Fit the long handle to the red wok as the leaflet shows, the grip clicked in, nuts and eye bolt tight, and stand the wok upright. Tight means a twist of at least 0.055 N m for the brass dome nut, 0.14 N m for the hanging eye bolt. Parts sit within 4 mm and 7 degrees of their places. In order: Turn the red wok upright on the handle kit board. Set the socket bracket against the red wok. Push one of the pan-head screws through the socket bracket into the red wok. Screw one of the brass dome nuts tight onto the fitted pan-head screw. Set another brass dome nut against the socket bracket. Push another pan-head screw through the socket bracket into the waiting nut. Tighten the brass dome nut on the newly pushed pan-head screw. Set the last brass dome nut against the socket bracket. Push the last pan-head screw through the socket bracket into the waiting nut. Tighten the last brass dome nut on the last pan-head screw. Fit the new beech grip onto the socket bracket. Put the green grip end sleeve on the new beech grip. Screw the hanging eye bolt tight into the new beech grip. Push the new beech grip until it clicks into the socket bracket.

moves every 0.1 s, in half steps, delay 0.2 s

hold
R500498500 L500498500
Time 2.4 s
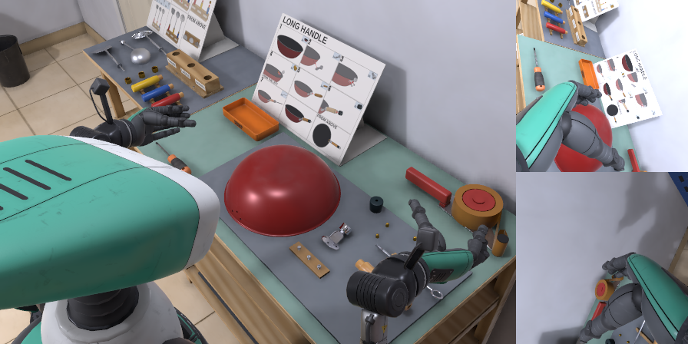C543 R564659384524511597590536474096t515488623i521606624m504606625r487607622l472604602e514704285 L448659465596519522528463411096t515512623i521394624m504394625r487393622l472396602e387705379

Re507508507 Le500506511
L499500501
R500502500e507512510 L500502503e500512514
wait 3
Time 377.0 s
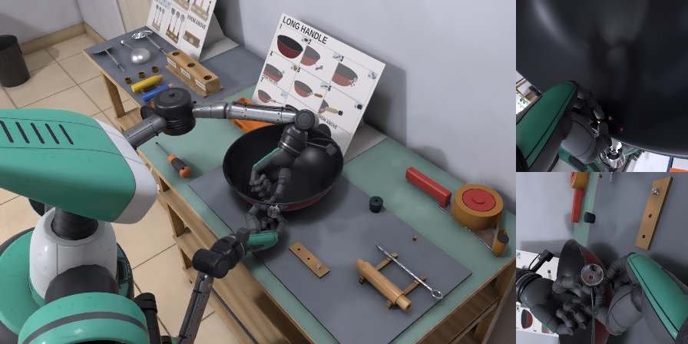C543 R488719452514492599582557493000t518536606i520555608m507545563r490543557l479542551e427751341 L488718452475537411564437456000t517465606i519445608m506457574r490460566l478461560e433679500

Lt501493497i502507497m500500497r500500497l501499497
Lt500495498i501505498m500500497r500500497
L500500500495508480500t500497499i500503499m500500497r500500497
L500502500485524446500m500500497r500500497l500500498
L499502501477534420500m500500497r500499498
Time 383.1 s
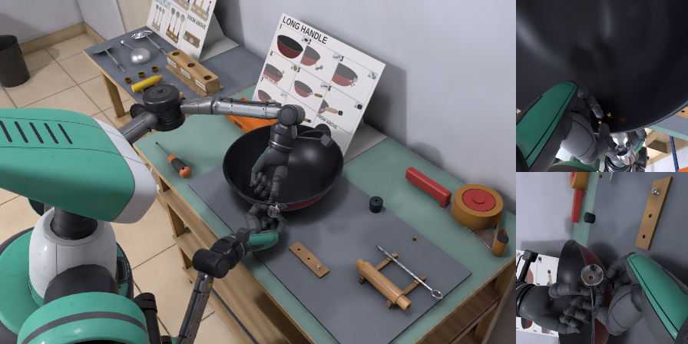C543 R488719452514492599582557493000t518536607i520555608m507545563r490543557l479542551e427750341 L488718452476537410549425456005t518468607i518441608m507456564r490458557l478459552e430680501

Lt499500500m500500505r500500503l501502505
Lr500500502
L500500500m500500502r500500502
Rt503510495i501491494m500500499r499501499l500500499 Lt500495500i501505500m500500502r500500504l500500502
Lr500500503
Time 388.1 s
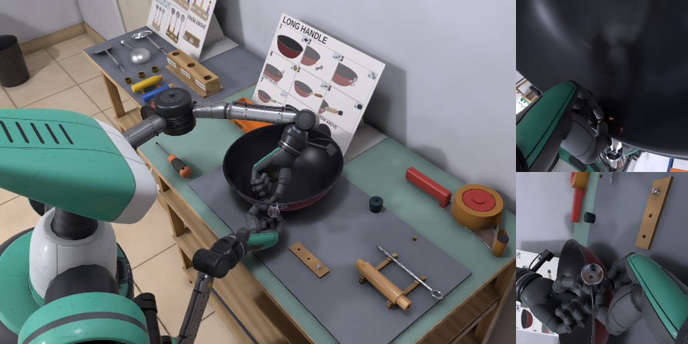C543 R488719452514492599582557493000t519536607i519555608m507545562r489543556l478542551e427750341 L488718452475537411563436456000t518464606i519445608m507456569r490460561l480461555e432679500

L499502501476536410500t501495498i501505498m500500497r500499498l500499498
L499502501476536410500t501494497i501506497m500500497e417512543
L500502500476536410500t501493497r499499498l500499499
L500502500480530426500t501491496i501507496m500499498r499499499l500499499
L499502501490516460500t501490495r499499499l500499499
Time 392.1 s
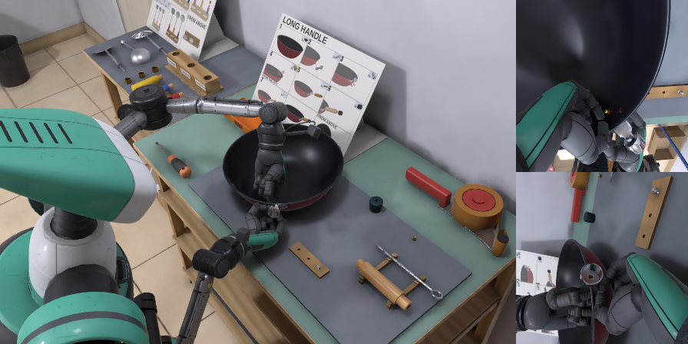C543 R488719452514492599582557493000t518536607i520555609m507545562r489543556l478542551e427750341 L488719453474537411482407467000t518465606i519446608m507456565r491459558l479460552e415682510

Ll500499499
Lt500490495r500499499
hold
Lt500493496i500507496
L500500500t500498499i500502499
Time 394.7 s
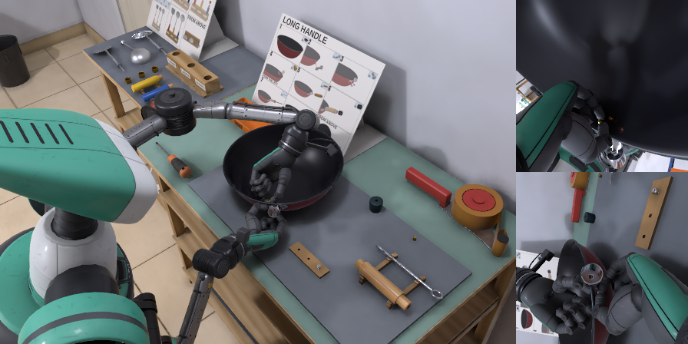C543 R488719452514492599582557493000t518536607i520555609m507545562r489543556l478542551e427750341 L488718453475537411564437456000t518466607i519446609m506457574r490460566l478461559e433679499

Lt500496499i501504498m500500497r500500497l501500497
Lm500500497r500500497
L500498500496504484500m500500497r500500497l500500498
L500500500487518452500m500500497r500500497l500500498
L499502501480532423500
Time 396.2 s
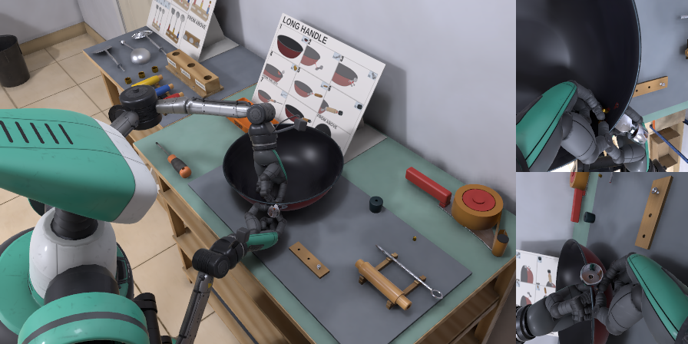C543 R488719452514492599582557493000t518536607i520555609m507545562r489543556l478542551e427750341 L488719453475538411462411473000t519465606i520446608m506455563r490459557l478458551e408684513

L500500500t500497498i500503498
L501500501500500503500t500501500i499500500r500501501
L500498500506490530500t500502500i500499500
L500498497516474564500t500502500i500497500
L499498496524466584500t500503500i500496500e579476467
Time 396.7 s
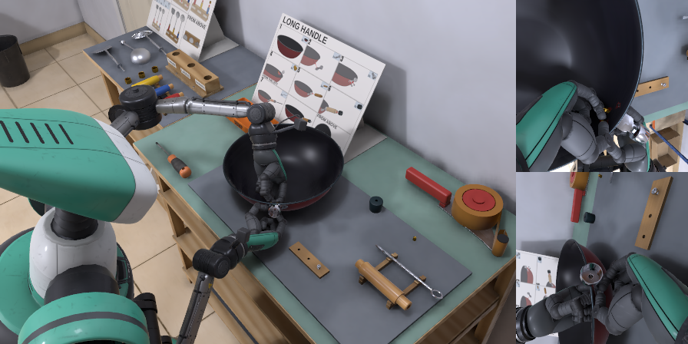C543 R488719452514492599582557493000t518536607i520555609m507545562r489543556l478542551e427750341 L488719453475537410466410472000t519466607i521447608m506455563r490458556l478458551e410684512

L499498496526464591500t500503500
L500496497526462591500t500502500i500497500m500501501r500500501l500500501
L500498497526464588500t499499500i498496500m500501505r500502503l501502503
L499496499518476563500t499498500m500502507r500501506l500501503
Lt499498500m500501507l501502505
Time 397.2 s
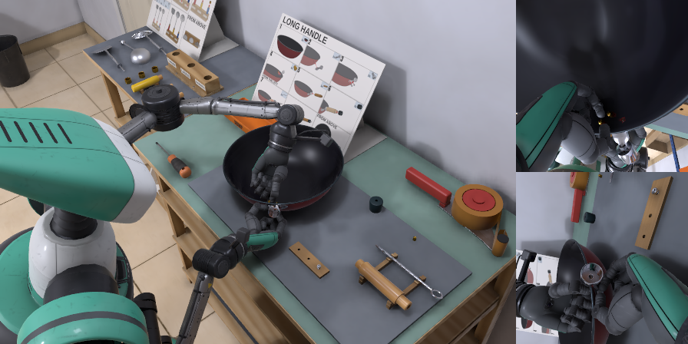C543 R488719452514492599582557493000t518536607i520555609m507545562r489543556l478542551e427750341 L488719453476537410539419456006t519469606i521442608m506455563r490458557l478458551e426680504

Li499500500m500500506r500501503l500501503
L499500499500500500500r500500502l500500503
Lm500500503r500500502l500500502
Lt500498500i500501500r500499503l501501503
L500498500t500495500i500505500r500500502
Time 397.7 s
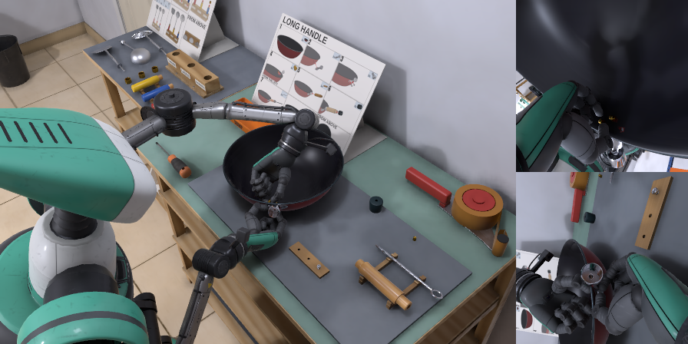C543 R488719452514492599582557493000t518536607i520555609m507545562r489543556l478542551e427750341 L488718452475537411564437456004t518467606i519439608m506456573r490460563l478460557e433680500

hold
Li500505500
L500500500t500503500i501505500
Lt500502499i500501499
Lt501497497i501504497m500500498r500500498l500499498
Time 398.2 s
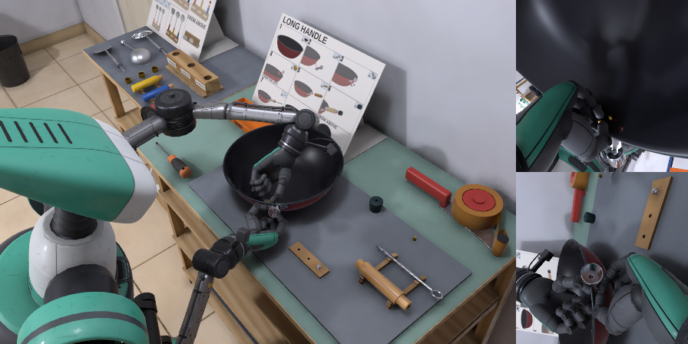C543 R488719452514492599582557493000t518536607i520555609m507545562r489543556l478542551e427750341 L488718452475537411564437456000t518464607i518444608m506457574r490460566l479461560e433680499

Lt501492495i501506495m500500497r500500497l500500497
Lt501492496i502507495m500500497r500500497l501500497
Li501508496m500500497r500500497l501500497
L500498500500502497500t500495498i501506497m500500497r500500497
L500500500491512470500t500497499i501504498m500500497r500500497l500500498
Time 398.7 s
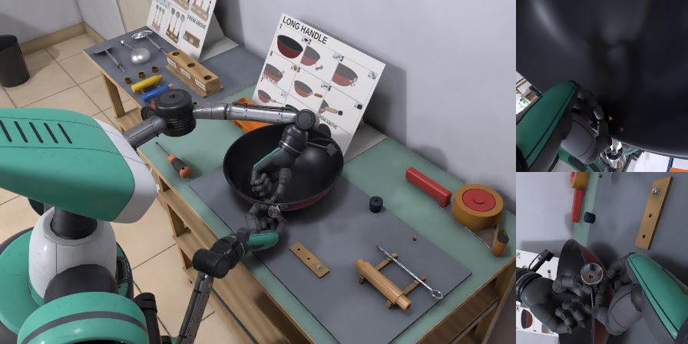C543 R488719452514492599582557493000t519536607i520555609m507545562r489543556l478542551e427750341 L488718452475537411564437456000t518464605i519445607m506457571r490460563l479461557e433680499

L500502500481526436500i501504498m500500497r500500497l500500498e449496540
R497498500 L499502501477536414500m500500497l500499498
L499502501476538410500t500495498i500505497m500500497r500499498l500499498
L500500500476536410500t500494497i501506497m500500497r500499498
L499502501477534412500t500493497i501507496m500499498l500499499
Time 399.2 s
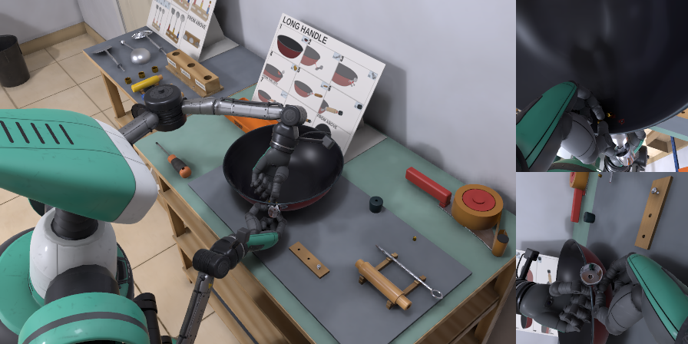C543 R488719452514492599582557493000t518536607i520555609m507545562r489543556l478542551e427751341 L488719452475537410526414457000t518465606i519446608m507457567r490460559l479461553e424680506

L499502501485524440500t500491496m500499498r499499499l500499499
L499502501494510476500t500490495i501508495r499499499
Li502508495m500499499l500499499
Lr500499499
L499502501500500500500t500492496i502507496
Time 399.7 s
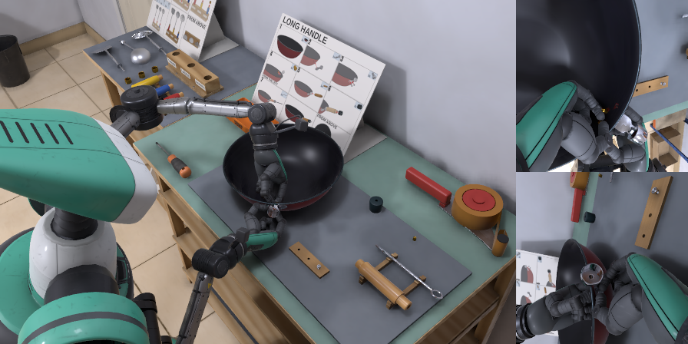C543 R487719452514492599582557493000t518536607i520555609m507545562r489543556l478542551e427751341 L488719453475537411462411474000t519465606i519446608m507456563r490459557l478459552e408684513

Lt500496498i500503498
L501500501500498503500t500501500i499499500m500501500r500501501l500501501
L500500500508488531500i499498500
L499498499518474566500t500502500i499497500e560478479
L500498497524464584500t500503500i499497500
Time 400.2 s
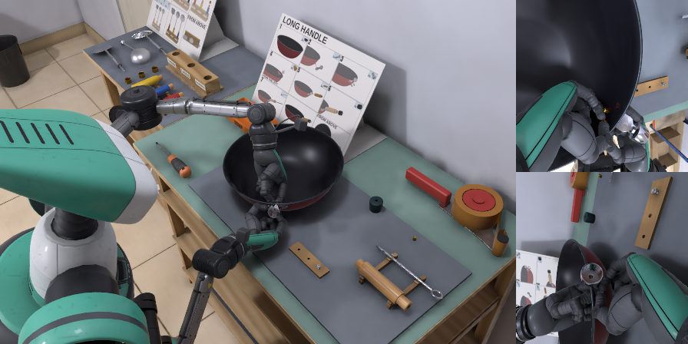C543 R488719452514492599582557493000t518536607i520555609m507545562r489543556l478542551e427751341 L488719453475537411463411473000t519465607i520447607m507455563r490458556l478458551e408684513

L500498497526462591500t500503500i499497500
L499496496524464593500t499501500i499496500m500500504r500500502l501500502
L499496496524464590500t499498500m500501506r500500504l501501504
L499496499518476560500m500500506r500501503l500501503
L500496500508492526500t499498500m500500506r500499504l501502503
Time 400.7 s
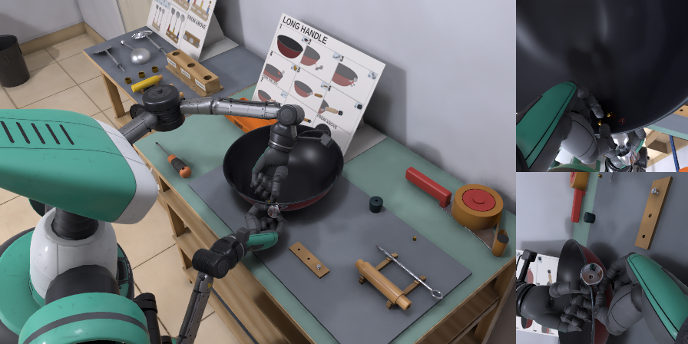C543 R488719452514492599582557493000t518536607i520555609m507545562r489543556l478542551e427751341 L488719452475537410539419456005t519469607i518442607m507456564r490459558l478459552e427680504

Lm500500505r500500504l501501503
L499500499m500501503
Lt500499500i500501500m500500503r500501503l500500503
Lt500496500i501505501
hold
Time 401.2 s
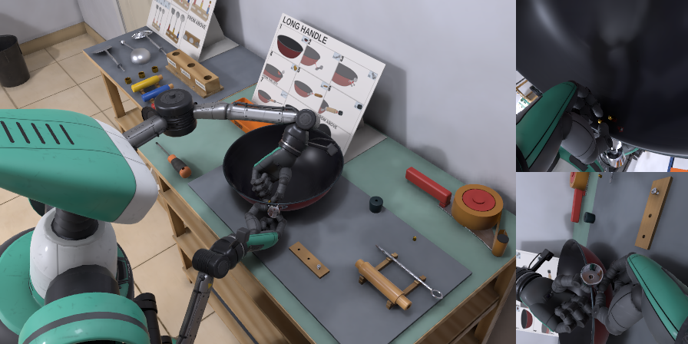C543 R488719452514492599582557493000t518536607i520555609m507545562r489543556l478542551e427751341 L488718452475537411564437456003t518467607i518440608m507457573r490459564l479461558e433680499

Lt500496500i501505500
Lt500502499i500506499
Lt500500498i500503498m500500499l500500499
Lt501496496i501505496m500500497r500500497l500500498
L499498499t501492496i502506495l501500497
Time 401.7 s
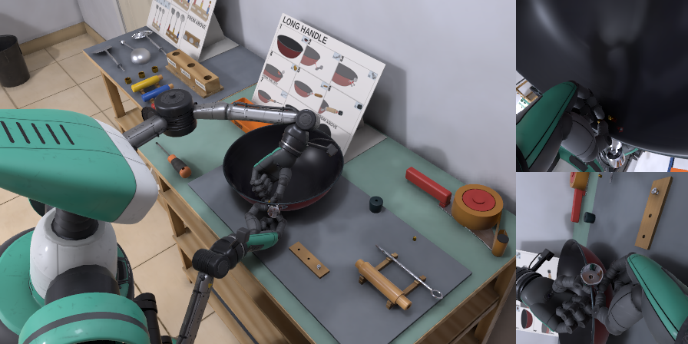C543 R488719452514492599582557493000t518536607i520555609m507545562r489543556l478542551e427751341 L488718452475537411563437456000t518464607i519445609m507457574r490460566l479461560e433680499

Lm500500497r500500497
Lt500494498i501506497m500500497r500500497l501499497
L500500500500500497500t500497499i500504498m500500497r500500497
L500500500491512470500m500500497r500500497l500500498e475492518
L497502500482526434500m500500497r500500497l500500498
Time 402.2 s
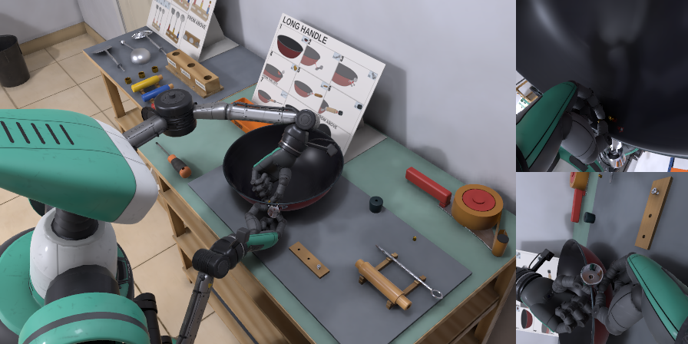C543 R488719452514492599582557493000t518536607i520555609m507545562r489543556l478542551e427751341 L488718452475537411563437456000t518464606i520445608m507457570r490460562l479461556e433680500

L497502500477534414500t500496498i500505497m500500497l500500498
L499502501476538410500t500495498m500500497r500499498l500499498
L499502501476538410500t501493497i501506496m500500497
L499502501477536412500t500492497i501507496m500499498r500499499l500499499
L499502501483524439500t500491496r499499499l500499499
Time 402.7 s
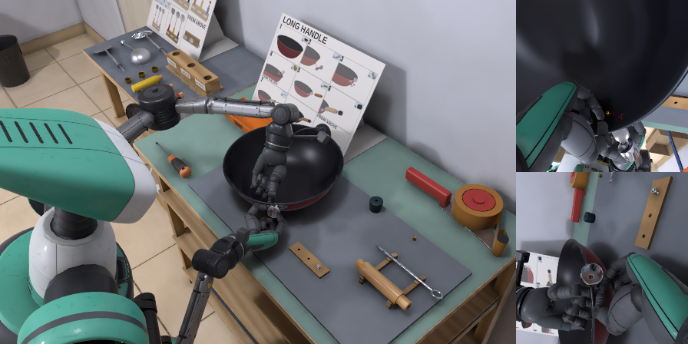C543 R488719452514492599582557493000t518536607i520555609m507545562r489543556l478542551e427750341 L488719452475537411509409460000t518465606i519446608m507456566r490460558l479460553e420681508

Lt500490495i502508495m500499499
Lr499499499l500499499
L500502500500500500500r500499499
hold
Lt499492496r500499499
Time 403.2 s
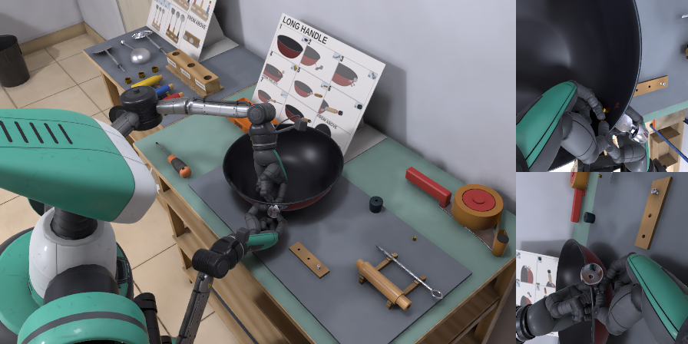C543 R488719452514492599582557493000t518536607i520555609m507545562r489543556l478542551e427750341 L488719453475537411463411473000t519465606i521446608m507455563r490459557l478459551e408684513

L500500500t499496498i499503498
L501500501500498503500t500501500i500499500r500501500e503492500
L500500500506488530500r500501501
L499498499516474564500t500502500i500497500
L500498497523466586500t500503500i500497500
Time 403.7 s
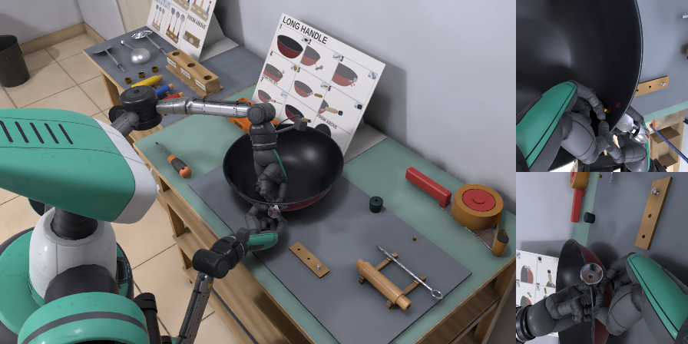C543 R488719452514492599582557493000t518536607i520555609m507545562r489543556l478542551e427750341 L488719453475537411463411473000t519465606i521447607m507455563r490458556l478458551e408684513

L499498496526462591500t500503500i500497500
L499496496527462593500i500496500m500501502r500500502l500501501e582482453
L499496499526464588500t499499500i498496500m500501506r500501504l500502504
L500496500517476561500t499498500m500502507r500501503l500501503
L499498499506492527500m500501507r500501506l501501505
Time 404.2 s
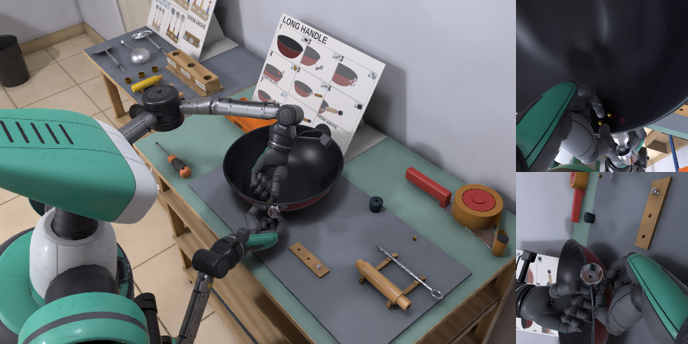C543 R488719452514492599582557493000t518536607i520555609m507545562r489543556l478542551e427750341 L488719452476537410539419456005t519469607i521442607m507455563r490459557l478459551e426680504

Lm499500505
L499500499i499500501m499499504r500500504l500500503
Lt499498500i499501501r500500503l500501503
Lt500495500i500505500
hold
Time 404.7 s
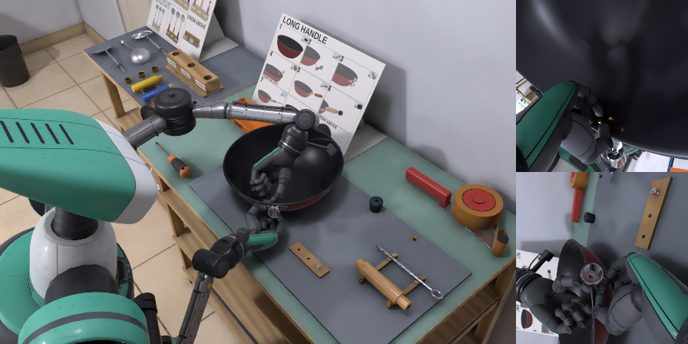C543 R488719452514492599582557493000t518536607i520555609m507545562r489543556l478542551e427751341 L488718452475537411564437456004t518467607i519439608m506457573r490460564l478460557e433680500

Lt500497500i501506500
Lt500503500i501505500
Li501505500
Lt500498498i500502498r500500499
Lt500493496i500505495m500500497r500500497l501499498
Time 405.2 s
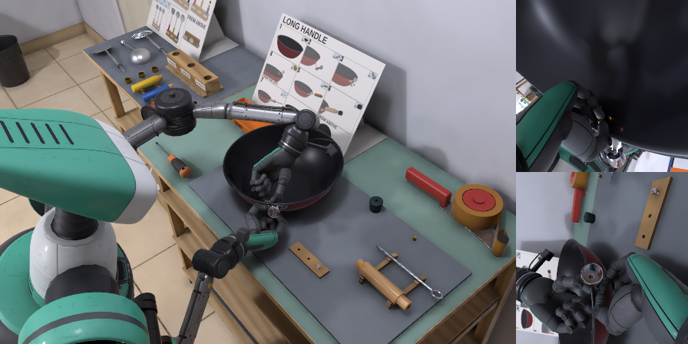C543 R488719452514492599582557493000t518536607i520555609m507545562r489543556l478542551e427751341 L488718452475537411564437456000t518465607i519446609m506456574r490460566l478461560e433680500

Lt501490495i501507494l501499497
Lt501492496m500500497r500500497
L500498500500500497500t501494497i502507496m500500497r500500497l501500497
L500500500492512471500t500497499i501505498m500500497r500500497
L500500500482526434500m500500497r500500497l500500498
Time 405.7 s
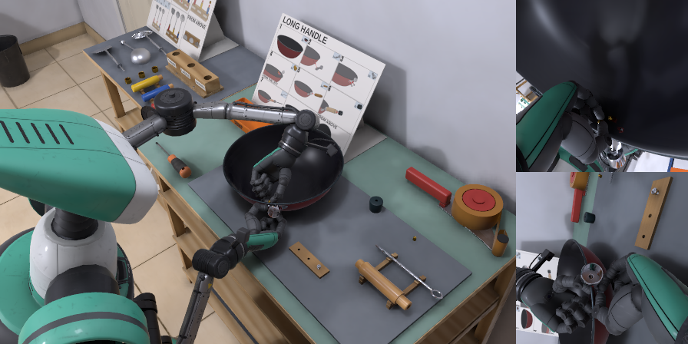C543 R488719452514492599582557493000t518536607i520555609m507545562r489543556l478542551e427751341 L488718452475537411564437456000t518464606i519446608m506456571r490460563l479461557e433680500

L499502501477534414500m500500497r500500497l500500498
L499502501476538410500t500495498i501506497m500500497l500500498e419508546
L500502500476538410500t500493497i501506496m500500497r500499498l500499498
Rt503510495i501491494 L500502500477536412500t500492496i501507495m500500497r500499498
L499502501483524439500t500491496m500499498l500499499
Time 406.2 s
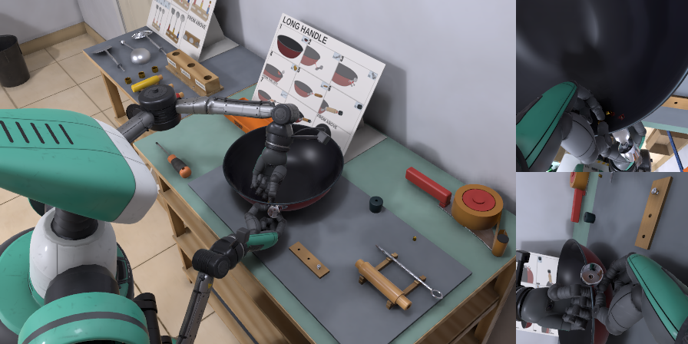C543 R488719452514492599582557493000t518536607i520555609m507545562r489543556l478542551e427750341 L488719452475537411509409460000t518465606i519447608m506456566r490460559l479461553e420681508

Lt501490495i502508494r500499499l500499499
L499502501499500496500t500490495m500499499l500499499
Lr499499499
Li501508495r499499499
L500500500t499493497i500506497
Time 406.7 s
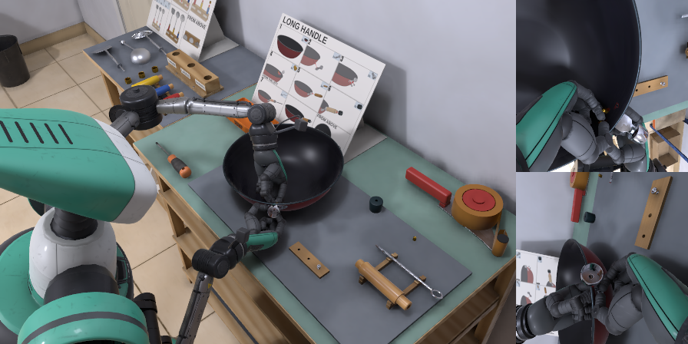C543 R488719452514492599582557493000t518536607i519555609m507545562r489543556l478542551e427750341 L488719453475537411462411473000t519465607i520447608m506455563r490459557l478459552e408684513

Lt500498499i500502499r501500500
L501498501503498509500t500501500i500499500
L500498500510484540500t500502500i500498500
L500498497519470573500t500502500i500497500
L499498496524464587500t500503500i500497500e582478464
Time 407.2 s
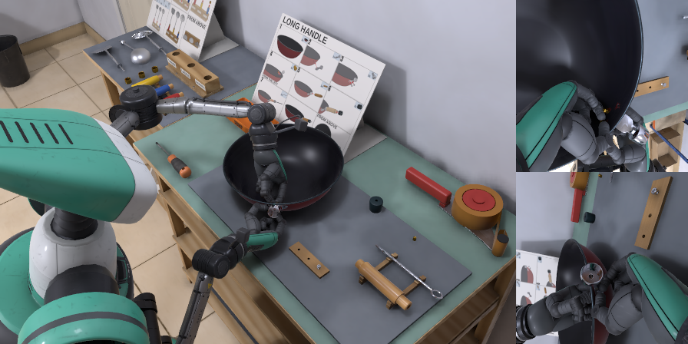C543 R488719452514492599582557493000t519536607i519555609m507545562r489543556l478542551e427750341 L488719453475537411465411472000t519466607i520447608m506455563r491458556l478458551e409684513

L499498496526462591500i500497500m500500501r500500501l500500501
L499496499526462591500t499500500i499495500m500501505r500502503
L499496499523468583500t499498500i498496500m500500506r499501506l500502505
L500496497514482550500m500500506l500501503
L500498497504494519500m500500506r499500503l501503504
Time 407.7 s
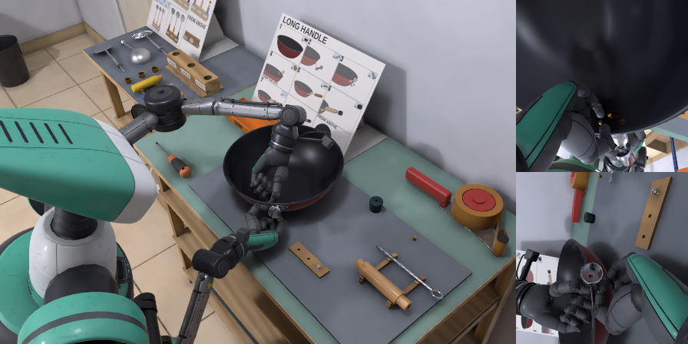C543 R488719452514492599582557493000t519536607i519555609m507545562r489543556l478542551e427750341 L488718452476537410551426455005t519469607i520441608m506456566r491460558l478459552e431680501

Lm500500502r500500502l501501503
L497500500500500500500m500500502r500500502l501501503
Lm500500502r500500502
L500498500m500501503r500500502l500500502
Lt499497500i500503500r500500502
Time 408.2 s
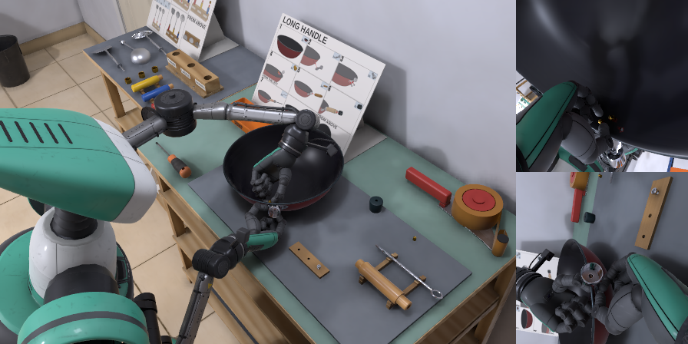C543 R488719452514492599582557493000t519536607i519555609m507545562r489543556l478542551e427750341 L488718452475537411564437456005t518467607i518439608m506456571r490460564l479461558e433680499

Lt499495500i500505500
Rt501509495 L500500500
Lt500502500i501505500
L500500500i500505500
Li500505500
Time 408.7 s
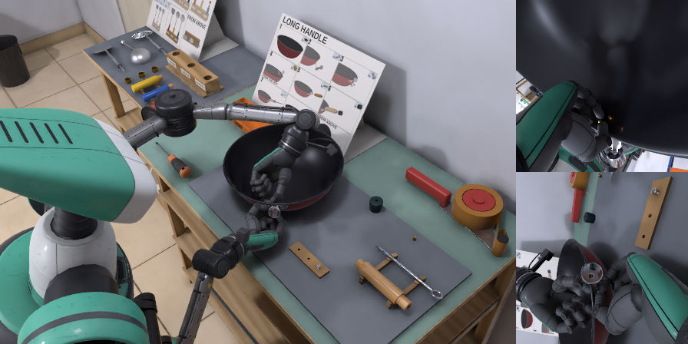C543 R488719452514492599582557493000t519536607i519555609m507545562r489543556l478542551e427750341 L488718452475537411564437456000t517464607i519444608m506457574r490460566l479461560e433680499

Lt500498499i500501499
Lt501495497i501503497m500500497r500500497l500499498
Ll501500497
Lt500495498i501505497m500500497r500500497l501500497
L500498500497504491500t500496499m500500497r500500497l501499497
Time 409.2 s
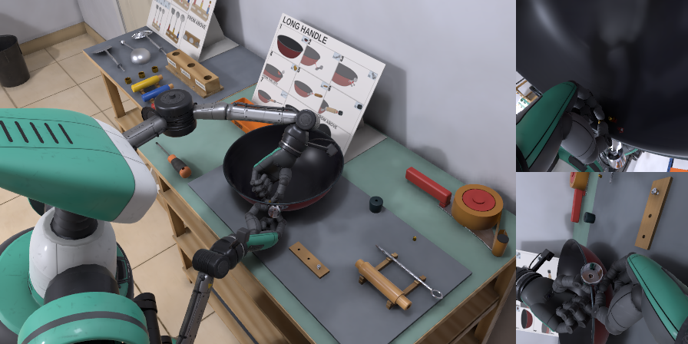C543 R488719452514492599582557493000t519536607i519555609m507545562r489543556l478542551e427750341 L488718452475537411564437456000t518465606i519446608m506457573r490460565l479461559e433680499

L500500500489516459500m500500497r500500497l501500497e467492526
L500502500481530427500i501506497m500500497r500500497l500500498
L499502501476536413500m500500497r500500497l500500498
L499502501476536410500t500494497i501506496m500500497l500500498
L499502501476536410500t500493497i501507496m500500497r500499497l500499498
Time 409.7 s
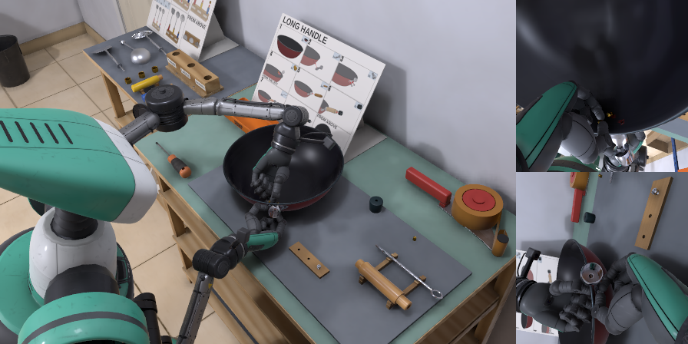C543 R488719452514492599582557493000t519536607i519555609m507545562r489543556l478542551e427750341 L488719452475537410521412458000t518465606i519446608m506457567r490460560l479461554e423680506

L499502501478534419500t500492496m500500497
L499502501487520452500t501491496i502508495m500499498l500499499
L499502501495506483500t500490495r500499499l500499499
Lm500499499
Lr499499499l500499499
